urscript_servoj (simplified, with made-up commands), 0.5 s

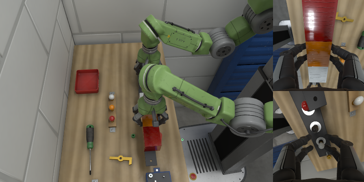R joints 1 -23 55 85 110 159 132, 423 -206 115, 0 -1 -100, 92 -39 0, 33, tips 18 -25 146, 18 24 147, -18 25 147, -18 -24 147. L joints -23 -10 60 66 114 155 -48, 463 35 143, 0 0 -100, 100 -8 0, 52, tips 18 34 146, 18 -34 146, -18 -34 146, -18 34 146. Torso joints 804. Base. Camera 582 393 881, -10 -55 -83, -99 16 2
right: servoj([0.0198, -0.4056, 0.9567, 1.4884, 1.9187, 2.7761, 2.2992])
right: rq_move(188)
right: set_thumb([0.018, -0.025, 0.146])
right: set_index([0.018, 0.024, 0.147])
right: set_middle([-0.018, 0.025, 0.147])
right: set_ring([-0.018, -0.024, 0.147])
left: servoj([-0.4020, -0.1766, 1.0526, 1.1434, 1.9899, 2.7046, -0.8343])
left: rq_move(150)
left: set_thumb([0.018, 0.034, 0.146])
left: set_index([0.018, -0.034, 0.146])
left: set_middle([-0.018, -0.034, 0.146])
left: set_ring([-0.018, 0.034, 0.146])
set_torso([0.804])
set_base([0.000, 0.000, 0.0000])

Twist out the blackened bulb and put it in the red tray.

right: servoj([-0.0192, -0.4218, 0.9342, 1.5313, 1.9127, 2.7866, 2.3530])
right: rq_move(187)
left: servoj([-0.2646, -0.2261, 1.1066, 1.1315, 1.9957, 2.6893, -0.9612])
left: rq_move(180)
left: set_thumb([0.018, 0.012, 0.140])
left: set_index([0.018, -0.004, 0.136])
left: set_middle([-0.018, -0.002, 0.136])
left: set_ring([-0.018, 0.004, 0.136])
set_base([0.000, 0.000, -0.0001])
